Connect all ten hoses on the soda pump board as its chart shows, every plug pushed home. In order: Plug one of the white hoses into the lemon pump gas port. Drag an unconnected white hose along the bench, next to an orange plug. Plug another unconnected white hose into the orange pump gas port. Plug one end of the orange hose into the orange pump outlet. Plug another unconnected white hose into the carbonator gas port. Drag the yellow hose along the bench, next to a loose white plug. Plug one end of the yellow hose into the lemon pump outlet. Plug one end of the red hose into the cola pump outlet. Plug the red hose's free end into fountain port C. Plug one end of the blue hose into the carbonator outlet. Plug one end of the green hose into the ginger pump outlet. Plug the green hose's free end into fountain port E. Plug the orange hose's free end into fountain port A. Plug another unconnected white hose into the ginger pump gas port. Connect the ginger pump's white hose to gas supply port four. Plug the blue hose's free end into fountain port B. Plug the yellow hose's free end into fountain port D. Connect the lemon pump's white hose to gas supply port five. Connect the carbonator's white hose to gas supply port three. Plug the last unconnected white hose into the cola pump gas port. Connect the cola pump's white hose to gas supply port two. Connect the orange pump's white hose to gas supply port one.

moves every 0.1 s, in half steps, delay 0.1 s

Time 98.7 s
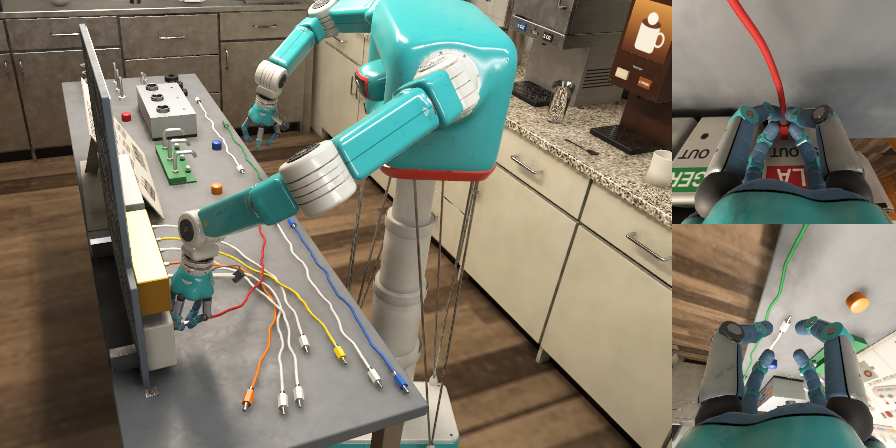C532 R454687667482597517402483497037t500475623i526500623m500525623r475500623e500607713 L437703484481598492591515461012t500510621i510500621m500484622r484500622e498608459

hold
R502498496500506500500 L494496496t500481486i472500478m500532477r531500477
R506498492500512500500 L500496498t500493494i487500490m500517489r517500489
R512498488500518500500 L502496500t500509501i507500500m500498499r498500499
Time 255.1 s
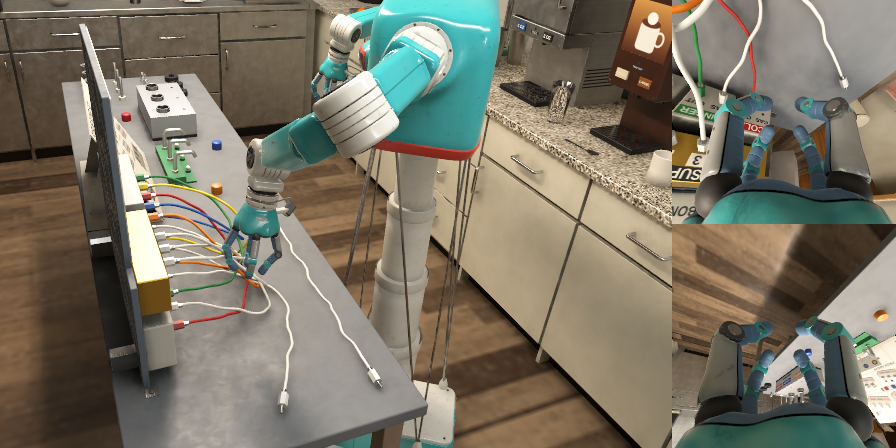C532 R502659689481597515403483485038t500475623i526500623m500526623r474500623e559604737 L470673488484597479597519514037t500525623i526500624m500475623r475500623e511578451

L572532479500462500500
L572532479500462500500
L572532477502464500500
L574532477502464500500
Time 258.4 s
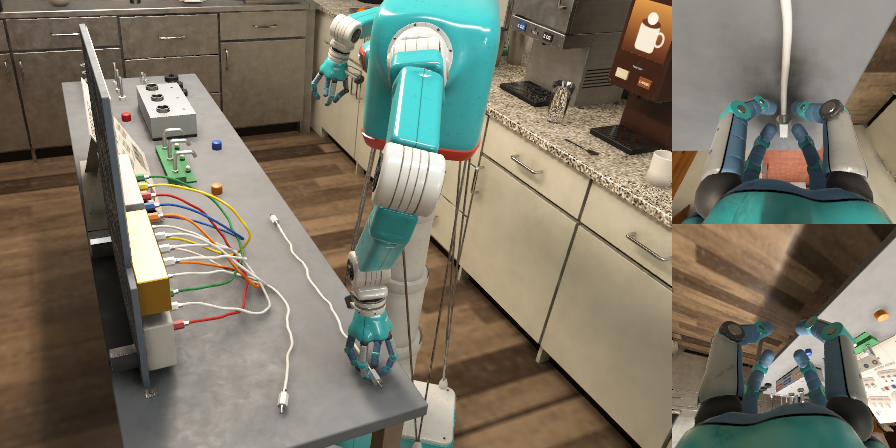C532 R502659689481597515403483485038t500475623i526500623m500526623r474500623e559604737 L529717471509597479537517591027t500519622i519500622m500479623r479500623e531601448

Lt500497501i497500501m500505500r505500500
Lt500497501i497500501m500505500r505500500
L502504496t500497501i496500501m500500499r500500499
Lt500502501i500500501m500502499r502500499
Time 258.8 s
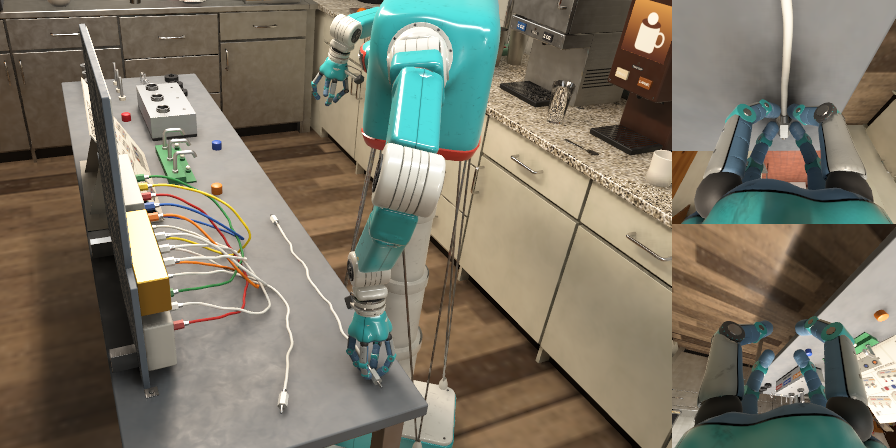C532 R503659689481597515403483485038t500475623i526500623m500526623r474500623e559604737 L529717471509597478537517591018t500514622i514500623m500482624r482500624e531601448

Lt500495498i491500496m500513495r512500495
Lt500494497i490500495m500514495r514500495
Lt500493497i489500494m500514494r514500494
Li488500494m500515493r515500493
Lt500492496i487500493m500516492r516500492
Lt500491495i486500492m500517491r517500491
L502500496t500490495i485500491m500519490r519500490
L502486496500502500500t500490494i484500490m500520489r520500489
L502464496t500489494i483500490m500521489r521500489
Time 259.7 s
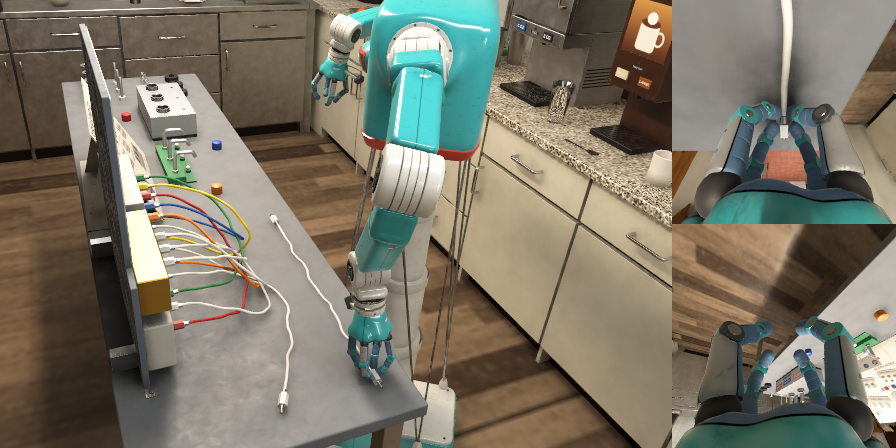C532 R502659689481597515403483485038t500475623i526500623m500526623r474500623e559604737 L529717471509597478537517591015t500512622i512500622m500484623r484500623e531601448

L500438500500508500500t500488493i482500488m500522487r522500487
L498420500500518500500t500487493i481500488m500523487r523500487
L488418502500528500500t500487492i479500487m500524485r525500485
L476428502500534500500t500486491i479500486m500526484r526500484
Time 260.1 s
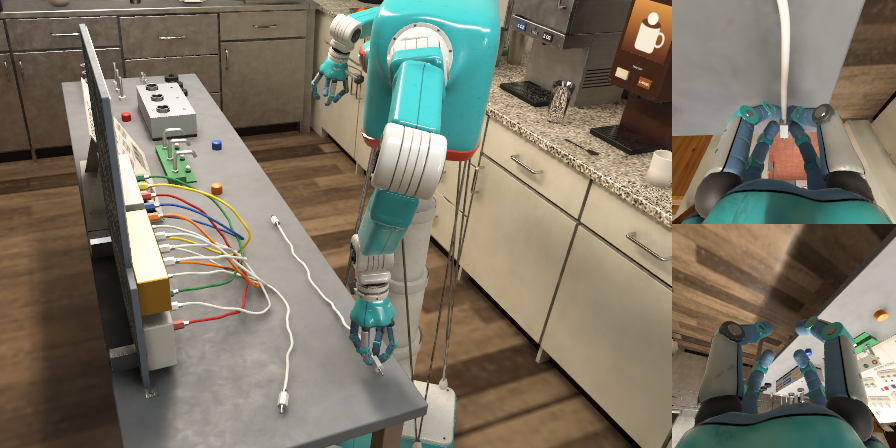C532 R502659689481597515403483485038t500475623i526500623m500526623r474500623e559604737 L529705471508597477544517588014t500512622i512500622m500484623r484500623e530590447

L456444505500536500500t500485491i478500485m500527483r527500483
L440458507500536498500i477500484m500528482r528500482
L430466509500536498500t500484490i476500483m500529481r529500481
L422472509500538500500
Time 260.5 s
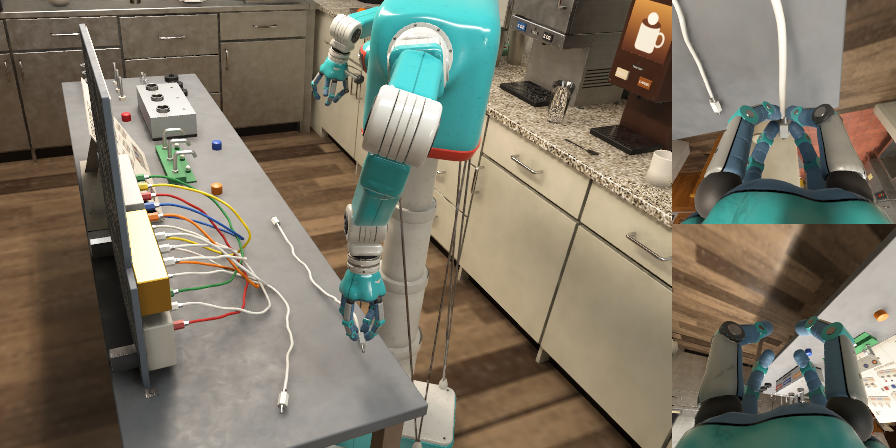C532 R503659689481597515403483485038t500475623i526500623m500526623r474500623e559604737 L520693472502597476565517574014t500512622i511500622m500484623r484500623e525579447

L418474509500538500500
L416476509502536500500
L416476509502536500500
L416476509500538500500
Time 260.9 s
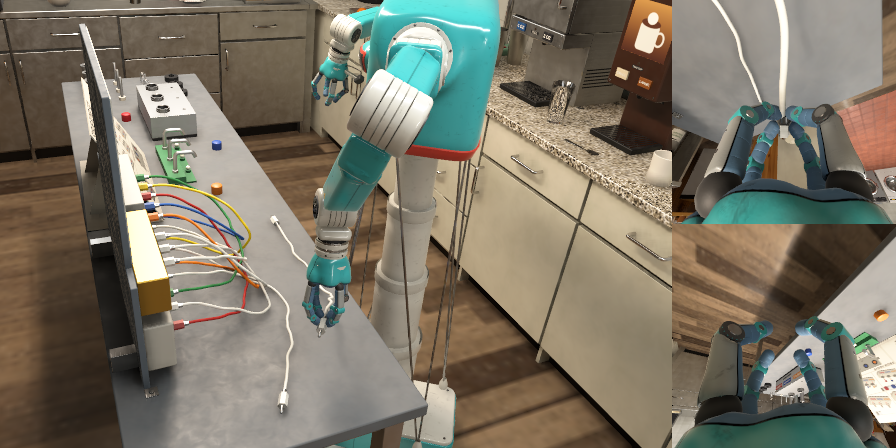C532 R502659689481597515403483485038t500475623i526500623m500526623r474500623e559604737 L502687474495597477583517553014t500511622i511500622m500484623r484500623e521576448

L416476509500538500500
L416476509500538500500e476496506
L416476509500538500500
L416476509500538500500
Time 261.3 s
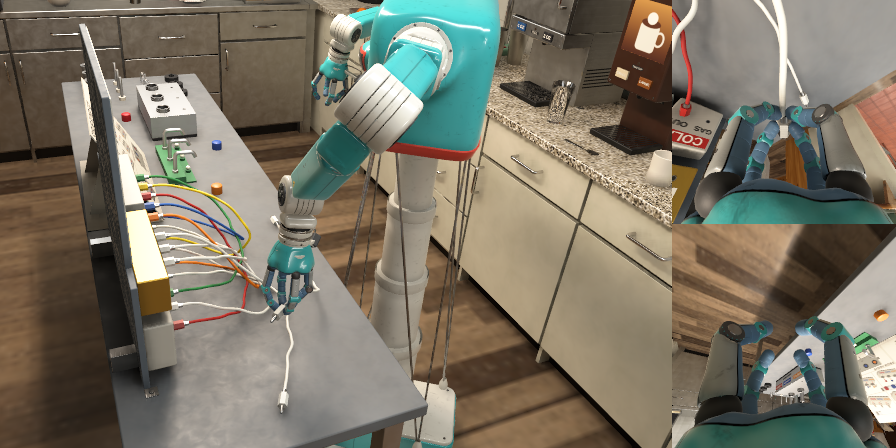C532 R502659689481597515403483485038t500475623i526500623m500526623r474500623e559604737 L483682476489597479595517527014t500511622i511500622m500484623r484500623e517575449

L418478509502538500500
L422482507502536500500
L432494507500536500500
L440508507500538500500
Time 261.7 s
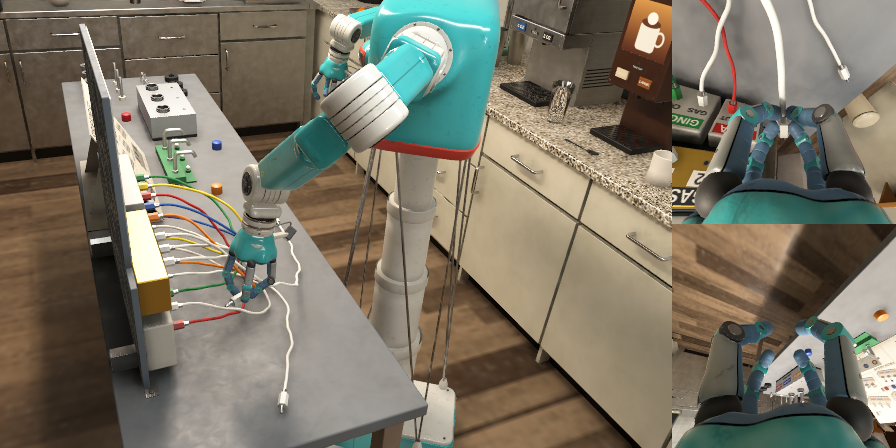C532 R502659689481597515403483485038t500475623i526500623m500526623r474500623e559604737 L465678478483597483599517500014t500511622i511500622m500484623r484500623e513576451

L458532503500538500500
L476554500500536502500
L486568496500530502500t500483489i474500481m500530479r530500479
L486570494500522500500t500484490i476500483m500529481r529500481
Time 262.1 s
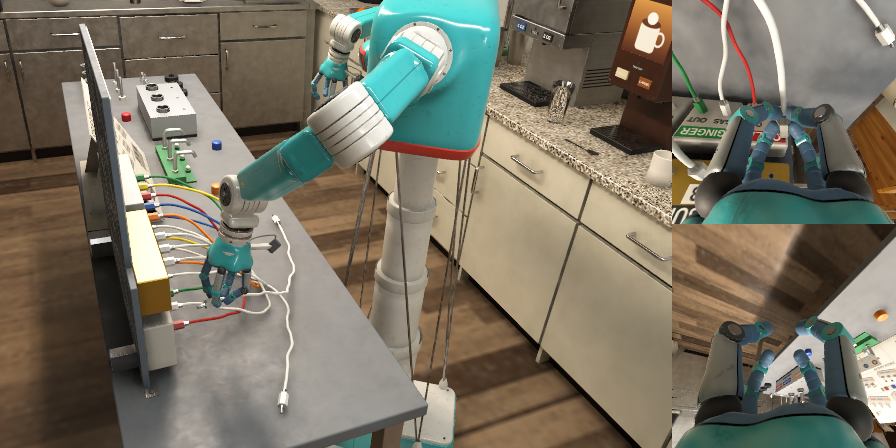C532 R502659689481597515403483485038t500475623i526500623m500526623r474500623e559604737 L455685479479597488595517473014t500512622i511500622m500484623r484500623e509584452

L484562492500512500500t500483489i474500481m500530479r530500479
L482554490t500484490i476500483m500529481r529500481
L484540490
L488528494
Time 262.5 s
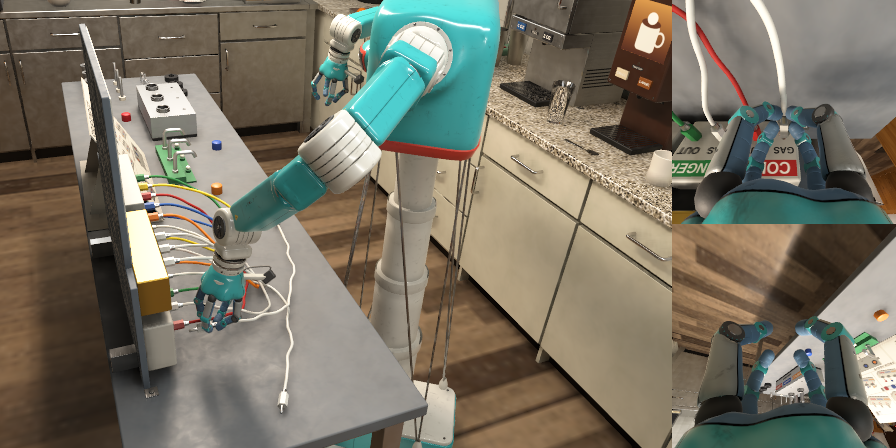C532 R502659689481597515403483485038t500475623i526500623m500526623r474500623e559604737 L451699478478597491591517463014t500511622i511500622m500484623r484500623e506595454

L494514498
hold
hold
hold
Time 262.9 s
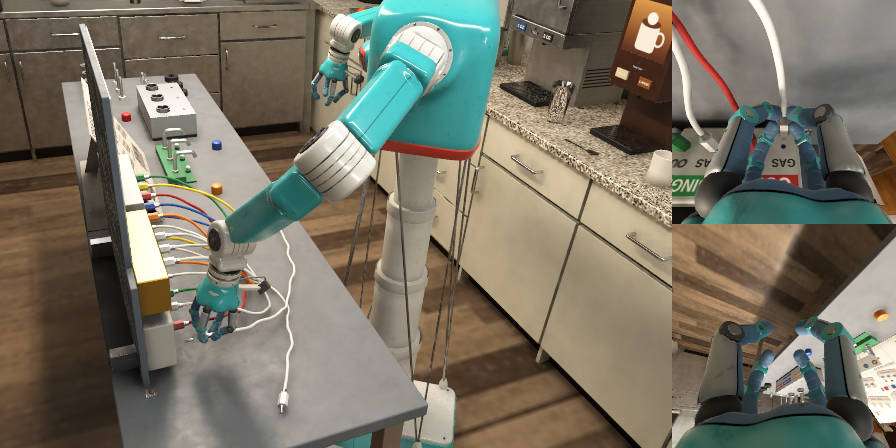C532 R502659689481597515403483485038t500475623i526500623m500526623r474500623e559604737 L449703477478597491591517463014t500511622i511500622m500484623r484500623e505599456

hold
L490496496500498502500
L480494492
L480494492500498502500
L486496494
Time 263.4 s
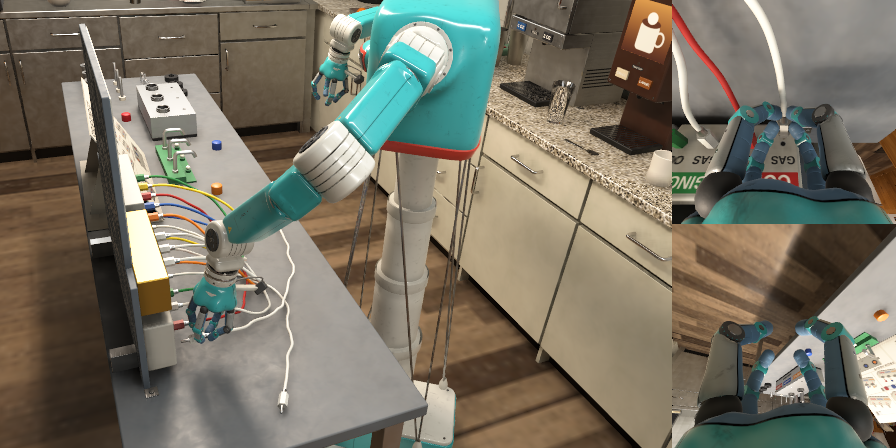C532 R502659689481597515403483485038t500475623i526500623m500526623r474500623e559604737 L447703476477597491592518464014t500511622i511500622m500484623r484500623e504599456

L490498496
L492498496
L492498496
L492498496
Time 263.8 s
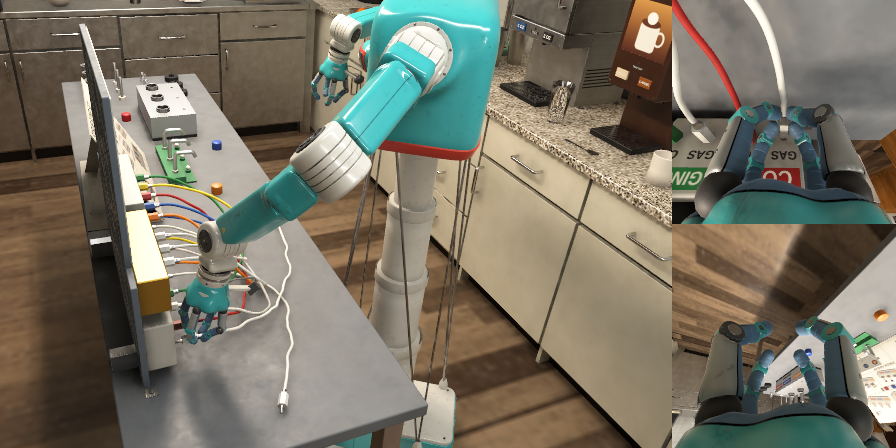C532 R502659689481597515403483485038t500475623i526500623m500526623r474500623e559604737 L445703475477597490592519465014t500511622i511500622m500484623r484500623e503600457

L492498494t500483489i474500481m500530479r530500479
L490498494t500480487i471500478m500533476r533500476
Lt500478484i469500474m500536472r536500472
L492496494t500477483i468500472m500537470r537500470
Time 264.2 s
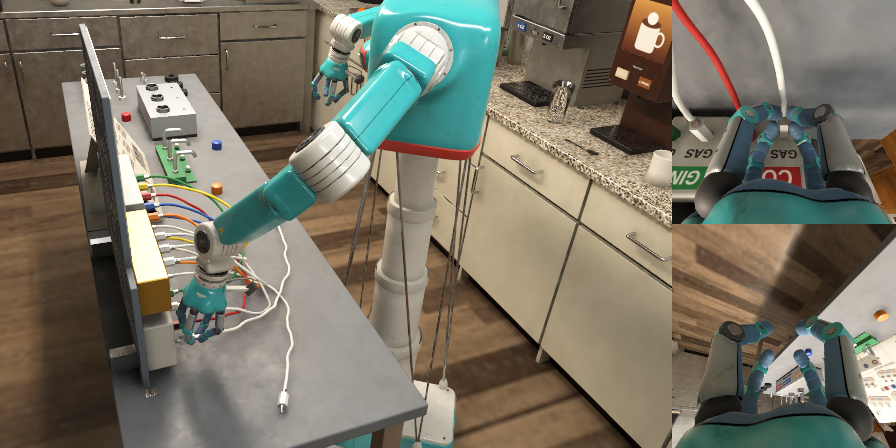C532 R503659689481597515403483485038t500475623i526500623m500526623r474500623e559604737 L444703475477597491592518464014t500511622i511500622m500484623r484500623e502600457

hold
Li468500473
hold
L496498496
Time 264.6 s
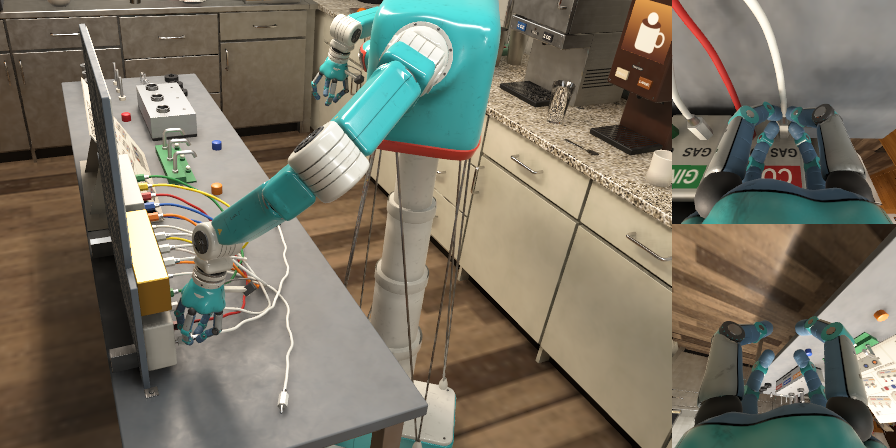C532 R502659689481597515403483485038t500475623i526500623m500526623r474500623e559604737 L443703474477597491592519464013t500511621i511500621m500484623r484500623e502600457

L492496494
L486496492
L482496488
L478496486
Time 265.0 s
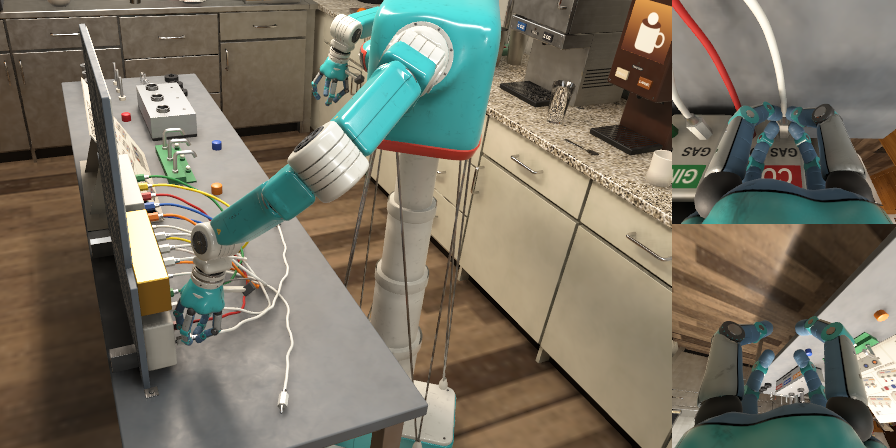C532 R503659689481597515403483485038t500475623i526500623m500526623r474500623e559604737 L442703474477597491592518464013t500511621i511500621m500484623r484500623e502600458

L476494488
hold
hold
L484494492
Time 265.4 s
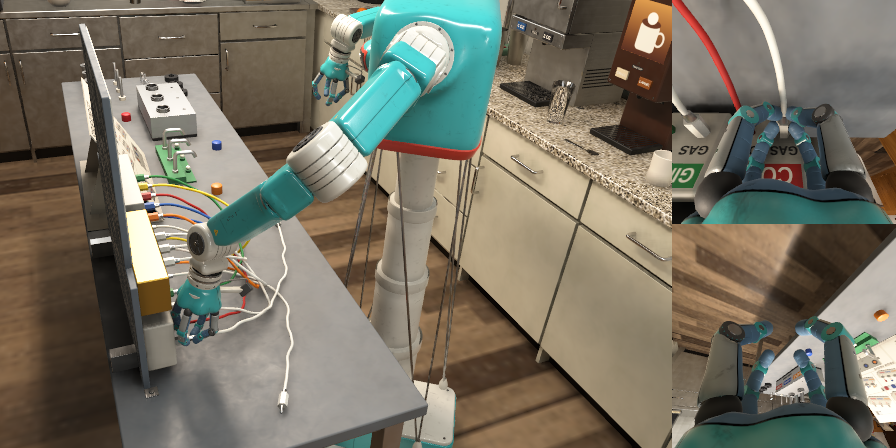C532 R503659689481597515403483485038t500475623i526500623m500526623r474500623e559604737 L441703474478597491592518465013t500511621i511500621m500485623r485500623e501601458

hold
hold
hold
L492496494t500479485i470500475m500535472r535500472
L498496498t500490493i482500487m500523485r523500485
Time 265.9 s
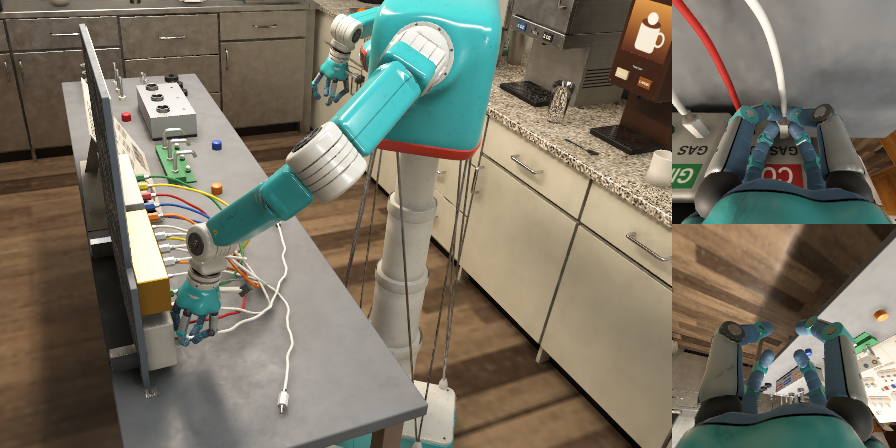C532 R503659689481597515403483485038t500475623i526500623m500526623r474500623e559604737 L441703474478597491592518465013t500511621i511500621m500485623r485500623e501601458

L500494498t500506500i503500499m500502497r502500497
Lt500513502i514500502m500491500r491500500
Lt500514502i515500502m500489500r490500500
L500494498i513500502m500489501r489500501
